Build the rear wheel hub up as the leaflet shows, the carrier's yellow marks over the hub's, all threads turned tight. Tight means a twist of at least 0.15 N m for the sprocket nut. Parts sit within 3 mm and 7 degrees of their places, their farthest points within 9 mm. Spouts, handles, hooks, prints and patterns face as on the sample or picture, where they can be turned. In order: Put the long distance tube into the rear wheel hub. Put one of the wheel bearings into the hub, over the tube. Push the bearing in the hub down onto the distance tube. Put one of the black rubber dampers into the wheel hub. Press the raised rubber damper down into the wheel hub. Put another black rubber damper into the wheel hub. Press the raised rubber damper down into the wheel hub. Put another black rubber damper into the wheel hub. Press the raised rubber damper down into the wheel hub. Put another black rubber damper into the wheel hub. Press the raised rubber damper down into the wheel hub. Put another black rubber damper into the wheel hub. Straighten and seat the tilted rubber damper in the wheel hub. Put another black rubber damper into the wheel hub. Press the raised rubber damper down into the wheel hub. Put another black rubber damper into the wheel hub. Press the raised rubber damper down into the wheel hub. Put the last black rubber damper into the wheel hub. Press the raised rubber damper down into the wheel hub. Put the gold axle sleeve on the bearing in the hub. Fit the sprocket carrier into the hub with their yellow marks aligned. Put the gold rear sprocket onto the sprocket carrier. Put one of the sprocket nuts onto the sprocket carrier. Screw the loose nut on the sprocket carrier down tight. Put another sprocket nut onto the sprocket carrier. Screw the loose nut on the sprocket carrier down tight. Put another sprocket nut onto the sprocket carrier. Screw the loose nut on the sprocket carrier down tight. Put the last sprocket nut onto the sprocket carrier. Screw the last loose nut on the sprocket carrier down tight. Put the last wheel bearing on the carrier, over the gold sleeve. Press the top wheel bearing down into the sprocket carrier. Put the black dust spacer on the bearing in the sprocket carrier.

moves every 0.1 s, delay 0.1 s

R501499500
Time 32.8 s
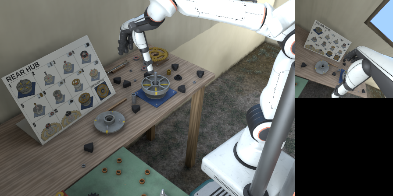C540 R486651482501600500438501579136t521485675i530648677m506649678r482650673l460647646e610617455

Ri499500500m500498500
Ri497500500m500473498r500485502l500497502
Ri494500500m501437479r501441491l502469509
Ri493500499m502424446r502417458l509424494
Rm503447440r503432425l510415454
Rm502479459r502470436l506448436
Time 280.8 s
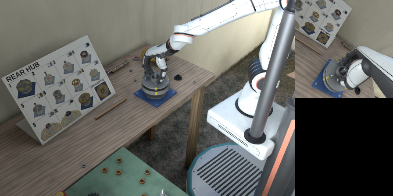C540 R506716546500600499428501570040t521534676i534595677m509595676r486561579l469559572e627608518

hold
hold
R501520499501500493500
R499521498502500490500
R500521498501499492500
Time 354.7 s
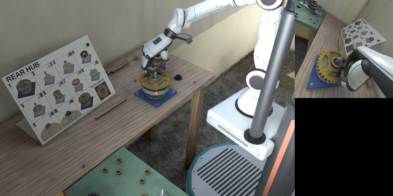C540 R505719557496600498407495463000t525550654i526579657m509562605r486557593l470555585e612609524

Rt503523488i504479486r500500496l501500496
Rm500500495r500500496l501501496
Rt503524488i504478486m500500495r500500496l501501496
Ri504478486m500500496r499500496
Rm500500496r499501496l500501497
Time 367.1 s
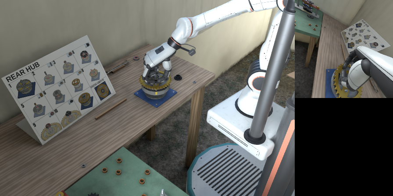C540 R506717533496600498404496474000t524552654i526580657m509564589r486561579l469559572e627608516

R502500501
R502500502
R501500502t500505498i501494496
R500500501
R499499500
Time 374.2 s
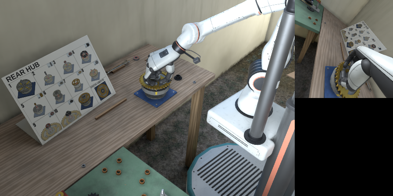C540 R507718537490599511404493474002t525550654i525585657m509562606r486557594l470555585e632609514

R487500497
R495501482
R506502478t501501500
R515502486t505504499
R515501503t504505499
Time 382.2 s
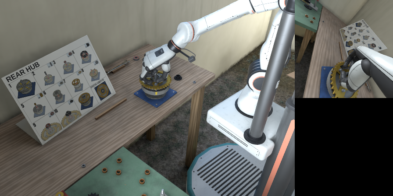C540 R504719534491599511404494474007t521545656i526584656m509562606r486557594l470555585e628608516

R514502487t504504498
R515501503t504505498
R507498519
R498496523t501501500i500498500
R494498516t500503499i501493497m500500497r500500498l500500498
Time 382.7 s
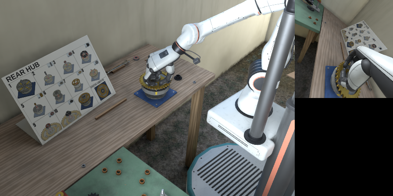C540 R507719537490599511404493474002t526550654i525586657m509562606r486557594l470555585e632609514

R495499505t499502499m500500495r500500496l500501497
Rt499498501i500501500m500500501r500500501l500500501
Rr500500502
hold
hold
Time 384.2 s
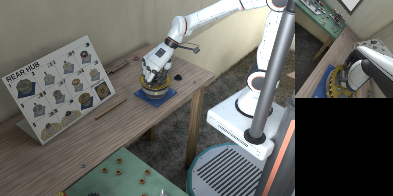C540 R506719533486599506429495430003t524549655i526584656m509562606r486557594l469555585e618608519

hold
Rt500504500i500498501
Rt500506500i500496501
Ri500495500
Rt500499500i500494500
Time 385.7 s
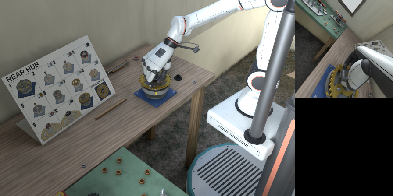C540 R506719533487599506429495430000t525552655i526580657m509561595r486558585l470557577e618608519

Rm500501496r499501496l500501497
hold
Rm500502498r499502498l500501498
hold
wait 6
R501500500500501500500
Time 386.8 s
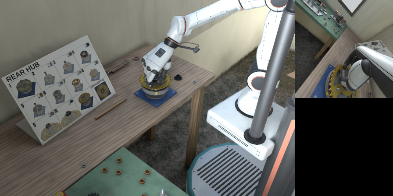C540 R506719533487599506429495430000t525552655i526580657m509564590r485560580l469559572e618608519

R501500500500506500500
R501500500500511500500
R501500500500514500500
R501500500500514500500
R501500500500514501500
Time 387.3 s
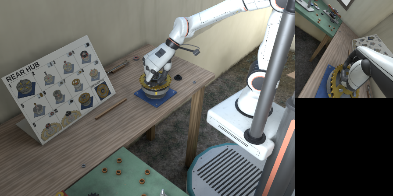C540 R506719533489599508417495444000t524552655i526580657m509564590r485560580l469559572e623608517

R501500500500513501500
R501499500500509501500
hold
hold
R500500501500504500500
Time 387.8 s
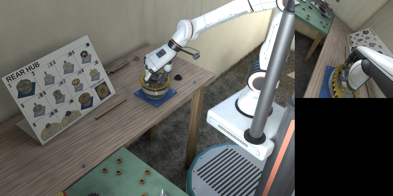C540 R506719533489599509411495455000t523552655i526581657m509564590r485560580l469559572e626608516

R500500501500508500500
R501500501501509500500
R501500501500509500500
R500500501500506500500
hold
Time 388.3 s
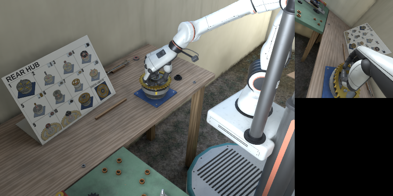C540 R506719533492599511406496467000t522552655i526581657m509564590r485560580l469559572e629608515

hold
R501500501500504500500
R501500501500508500500
R501500501500509501500
R501500501500508501500
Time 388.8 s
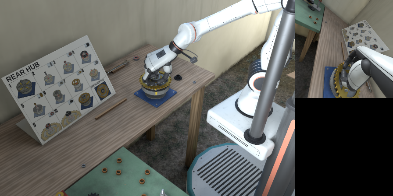C540 R506719534493599512403496476000t522552655i526581658m509564590r485560580l469559572e631609515

R500500501500505500500
hold
hold
hold
R501500501500506500500t507523487m500500499r500501499
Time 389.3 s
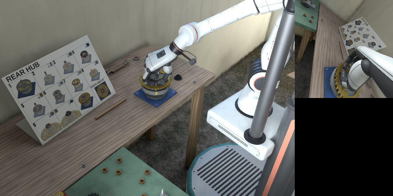C540 R506719534493599512402496480000t522552655i526581658m509564590r485560580l469559572e631609515

R501500501500511500500
R501500500500512500500
R501500500500512500500
R501500500500510501500
R501500500500506501500
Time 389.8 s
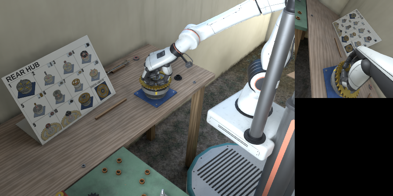C540 R506719534496599513400496501000t521552655i526580657m510564589r486561579l469559572e633609516

hold
hold
Rt507521489i504480488
Rt503510495i502491495
Rt500499500i499500500
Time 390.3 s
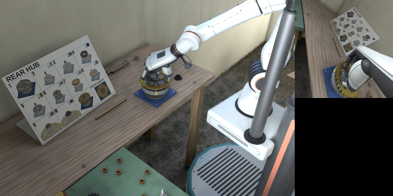C540 R506719534496599514400495503000t522552655i527580657m510564589r486561579l469559572e634609516

Ri499501500
Rt500498500i500502500
Rt500497500i500503500
Rt500498500
Rm500499503r500499502l500499502
Rt502501500m500499508r500496504
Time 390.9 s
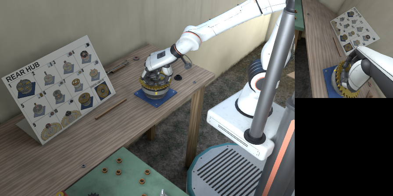C540 R506720534496599514400495503003t521549655i526583657m510564589r486561579l469559572e633609516

Rm500497510r500498508l501497507
Rm499499510r500499506l501498505
Rt502500499m499500508r500500504
Rr500500503l501500502
Rt501499500m500501503r500500503l501500502
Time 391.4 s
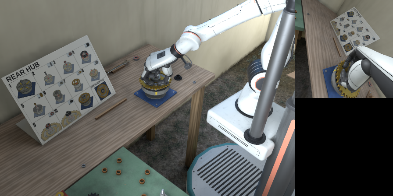C540 R506720534496599514400495503001t524550655i526584657m509561603r486557588l469556579e633609516

R500499502500497500500i500500499r500500503l501500502
R501499504500493500500r500500503l500500502
R501499505500491501500r500500503l500500503
R501499505500491501500r500500503
R501500506500490500500l501500502
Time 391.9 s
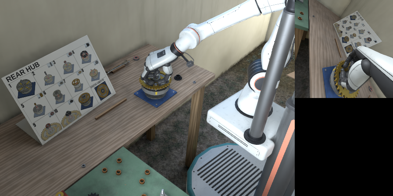C540 R506719535493599513401495491003t525549655i526584656m509562605r486557593l469556583e633609515

R501500507500489500500
R501499507500488501500
R501499505500491501500
hold
R500499501
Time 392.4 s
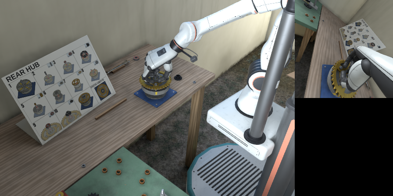C540 R506719538491599512403494475003t525549655i526584656m509562605r486557594l470556584e630609515

hold
hold
R501500499500496500500
R501500496500489500500
R501500494500485500500
R501500494499484499500
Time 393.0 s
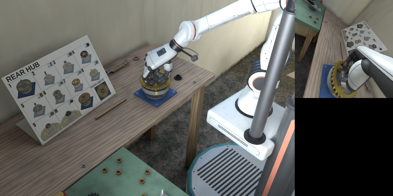C540 R506719537489599511407494464003t525549655i526584656m509562605r486557594l470556584e628608515

R501500494499484499500
R500500494500484499500
R501500496500489499500
hold
R501500500499499500500
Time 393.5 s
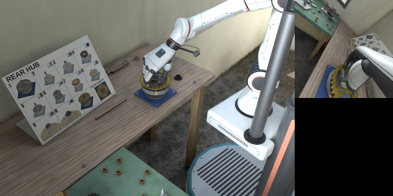C540 R506719533488599508419495442003t525549655i526584656m509562605r486557594l470556584e622608517

Rt500501499
Rt500505499i500495500
Rt500505500
Ri500495500
Rt500499500i500499500
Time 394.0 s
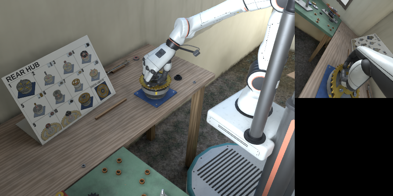C540 R506719533488599507419495442000t525552655i526581657m509562605r486557594l470556584e622608517

Rt501507496i502491495m500500498r500500498l500500499
Rt502516491i503484490m500500495r500500496l500500496
Rt503522488i505479487r500500496l501500496
Ri505479487m500500495r500500496l501501496
Rt503523488i505478487m500500496r500500496l501501496
Ri505478486m500500496r500500496
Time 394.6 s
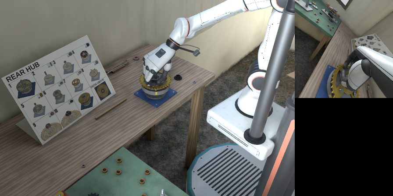C540 R506719533488599508419495442000t525552655i526580657m509562599r486557589l470556579e622608517

Rm500500496r500501496l500501497
Rm500500496r500501496l500501497
Rm500500496r500501496l500501497
Rm500501496r499501496l500501497
hold
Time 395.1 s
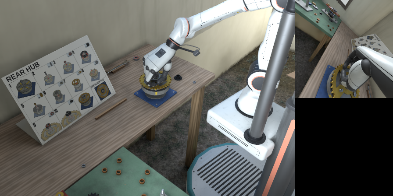C540 R506719533488599508419495442000t524552655i526580657m509562592r486558582l470558574e622608517

Rm500502498r499502498l500501499
hold
hold
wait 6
R500499501500504500500
R500499500500510500500
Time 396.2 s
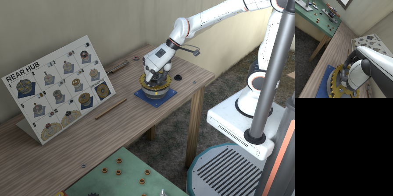C540 R506719533489599508418495443000t524552655i526580657m509564589r485560580l469559573e623608517

R500500500500513500500
R500500501500514501500
R500500501500514501500
R501500501501514500500
R500500501501510500500
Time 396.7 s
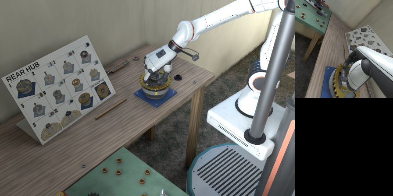C540 R506719533491599511406495466000t523552655i526581657m509564589r485560580l469559573e629608516

hold
hold
R501500502500502500500
R501500502500507500500
R500500502500511500500
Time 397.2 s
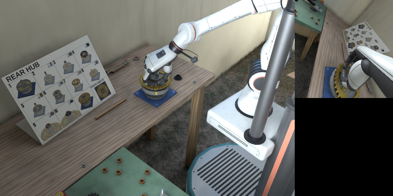C540 R506719533492599512404496473000t522552655i526581657m509564589r485560580l469559573e630609515

R500500502500508501500
R501500502500504501500t507523487r500501499
hold
hold
R501499501
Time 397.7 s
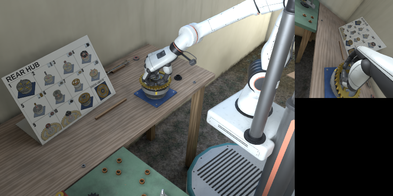C540 R506719533493599512402495481000t521551655i526581657m509564589r486561580l469559572e632609515

hold
Rt508524486
hold
R501499501500500500500
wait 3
Rt509523487i505479487
Rt504511495i502489495
Rt500499500i500499500
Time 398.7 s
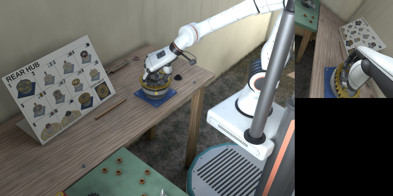C540 R506719533493599513402496480000t521551655i526581657m509564589r486561580l469559572e632609515

Ri500501500r501500500l499500500
Rt500498500i500502500
R501500500t500497500i500503500
Rt501499500m500498506r500499502l500500502
Rt502500499i500501499m500497510r499497509l502496505
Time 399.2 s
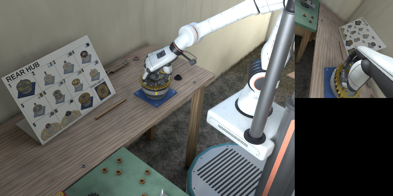C540 R506719533493599513402495481003t521549656i526583658m509564591r487560580l468559573e632609515

Rt503501499m500498511l502497509
Rm500500504r499499504l501499505
Rt501501500m500500503r500500503l500500504
Rm500500503r500500503l500500502
Rl501500502
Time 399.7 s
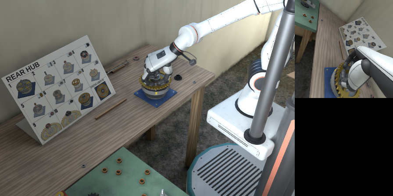C540 R506719533493599513402495481001t524550655i526584657m509561602r486558590l469556582e632609515

Rm499500503r500500503l501500502
R501493501m499500503r500500503l501500502
R501483502t500499500
R493480494499501500500t500498500i499502500m500501501l500499501
R481487480499503500500
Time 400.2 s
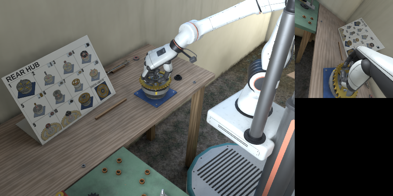C540 R505714532493599512402495481002t524549655i525584657m509561605r486558594l470556584e634609515

R472498469499504500500
R467504464498505500500
R467507462498505500500
R467509461498505501500
R467509460498505501500
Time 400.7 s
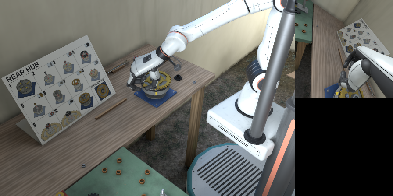C540 R488716513495599511400496491004t524548655i525586657m509562605r486558594l469555585e617608518

R468509460497504501500
R469509460497504501500
R470509460498505501500
R469509459498505502500
R470509459498505502500
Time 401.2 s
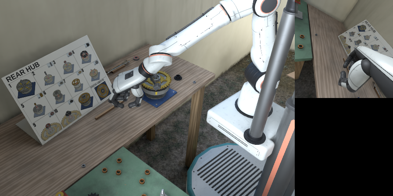C540 R470722491496600508400496500004t524548655i525586657m509562605r486558594l469555585e596612513

R472509460498505501500
R471508459498505501500i501500500
R471509458498505501500
R472509459498505502500
R473509459498505502500i499500500
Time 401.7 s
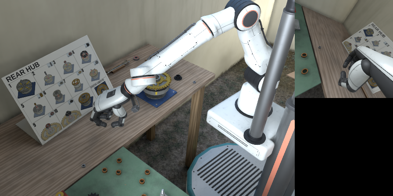C540 R454727468497600506401496511005t524548655i526586657m509562605r486558594l469555585e578621501

R473508458497505501500
R474508459498504501500
R475508461498504502500
R478507465498504502500
R481506471498504501500
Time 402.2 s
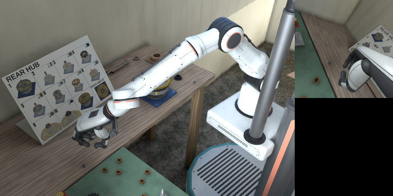C540 R440732446496600503402496520005t524548655i525586657m509562605r486558594l469555585e564635489

R485504477
R489503483499502501500
R494501490
hold
hold
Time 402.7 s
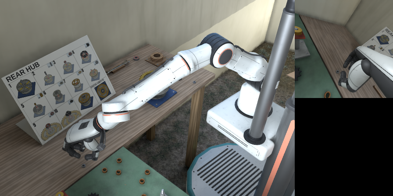C540 R435734437496600502403496523005t524548655i525586657m509562605r486558594l469555585e558643484

hold
hold
hold
R500499501
hold
hold
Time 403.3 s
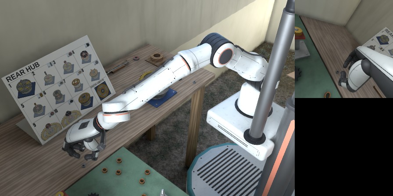C540 R435734438496600502403496523005t524548655i525586657m509562605r486558594l469555585e559643484

R501500500
R500505498
R500511495i501500500
R500515494
R500515495i500500499
R500513497
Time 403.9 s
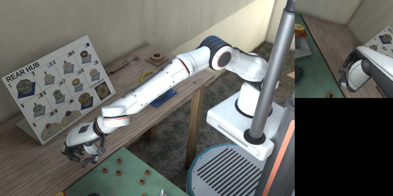C540 R434739435496600502403496523005t524548655i526586657m509562605r486558594l469555585e557647482

R500508499i499500500
R500504500
hold
hold
Rt500503500i500497500
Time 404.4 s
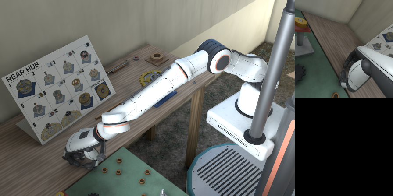C540 R434743435496600502403496523005t524548655i525586657m509562605r486558594l469555585e556648481

R501499501t500505500i500495500
Ri500494500
Rt500504500i501494500
Rt500503500i501494500
Rt501500499i501498498
